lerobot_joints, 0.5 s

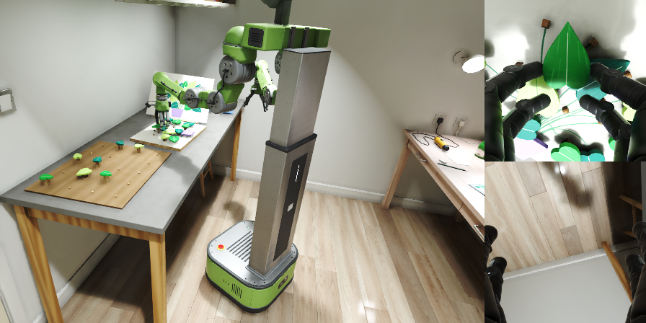R joints 36 -19 83 52 113 157 63, 410 -430 135, 0 1 -100, 97 24 0, 126, tips 18 -74 147, 18 74 147, -18 74 147, -18 -74 147. L joints -4 26 43 30 138 122 -59, 632 154 68, 0 0 -100, 93 -36 0, 42, tips 18 30 146, 18 -28 146, -18 -23 146, -18 23 146. Torso joints 701. Base. Camera -708 1168 714, 53 -72 -45, -77 -63 10
{"right_j1.pos": 35.5, "right_j2.pos": -19.1, "right_j3.pos": 82.8, "right_j4.pos": 52.3, "right_j5.pos": 112.7, "right_j6.pos": 156.8, "right_j7.pos": 63.4, "right_grip.pos": 100, "right_thumb_x.pos": 18.4, "right_thumb_y.pos": -73.8, "right_thumb_z.pos": 146.7, "right_index_x.pos": 18.4, "right_index_y.pos": 73.7, "right_index_z.pos": 146.7, "right_middle_x.pos": -18.4, "right_middle_y.pos": 73.7, "right_middle_z.pos": 146.7, "right_ring_x.pos": -18.4, "right_ring_y.pos": -73.7, "right_ring_z.pos": 146.7, "left_j1.pos": -4.4, "left_j2.pos": 26.0, "left_j3.pos": 42.7, "left_j4.pos": 30.3, "left_j5.pos": 137.8, "left_j6.pos": 122.5, "left_j7.pos": -58.7, "left_grip.pos": 33, "left_thumb_x.pos": 18.4, "left_thumb_y.pos": 29.8, "left_thumb_z.pos": 146.5, "left_index_x.pos": 18.4, "left_index_y.pos": -28.2, "left_index_z.pos": 146.5, "left_middle_x.pos": -18.4, "left_middle_y.pos": -23.2, "left_middle_z.pos": 145.8, "left_ring_x.pos": -18.4, "left_ring_y.pos": 23.4, "left_ring_z.pos": 145.5, "t1.pos": 701.1, "forward.pos": 0.0, "left.pos": 0.0, "turn_left.pos": 0.0}

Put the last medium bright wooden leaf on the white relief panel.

{"right_j1.pos": 35.5, "right_j2.pos": -19.1, "right_j3.pos": 82.8, "right_j4.pos": 52.3, "right_j5.pos": 112.7, "right_j6.pos": 156.8, "right_j7.pos": 63.3, "right_grip.pos": 100, "right_thumb_x.pos": 18.4, "right_thumb_y.pos": -73.8, "right_thumb_z.pos": 146.7, "right_index_x.pos": 18.4, "right_index_y.pos": 73.6, "right_index_z.pos": 146.7, "right_middle_x.pos": -18.4, "right_middle_y.pos": 73.6, "right_middle_z.pos": 146.7, "right_ring_x.pos": -18.4, "right_ring_y.pos": -73.6, "right_ring_z.pos": 146.7, "left_j1.pos": -5.0, "left_j2.pos": 25.1, "left_j3.pos": 42.0, "left_j4.pos": 31.2, "left_j5.pos": 137.4, "left_j6.pos": 120.8, "left_j7.pos": -57.4, "left_grip.pos": 22, "left_thumb_x.pos": 18.4, "left_thumb_y.pos": 25.6, "left_thumb_z.pos": 145.6, "left_index_x.pos": 18.4, "left_index_y.pos": -21.4, "left_index_z.pos": 145.1, "left_middle_x.pos": -18.4, "left_middle_y.pos": -22.9, "left_middle_z.pos": 145.7, "left_ring_x.pos": -18.4, "left_ring_y.pos": 23.1, "left_ring_z.pos": 145.5, "t1.pos": 701.1, "forward.pos": -0.1, "left.pos": 0.0, "turn_left.pos": 0.0}
